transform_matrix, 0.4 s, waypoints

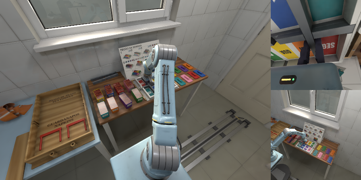R 576 -262 22, 0 0 -100, 0 100 0, 14. Base. Camera 11 148 660, 61 -32 -72, -46 -89 0
matrix: -1.000 0.003 -0.003 0.576 0.003 1.000 0.003 -0.262 0.003 0.003 -1.000 0.022; gripper: 0.014
base: 0.000 0.000 0.000

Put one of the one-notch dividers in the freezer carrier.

matrix: -1.000 0.004 0.002 0.577 0.004 1.000 0.002 -0.259 -0.002 0.002 -1.000 0.029; gripper: 0.024
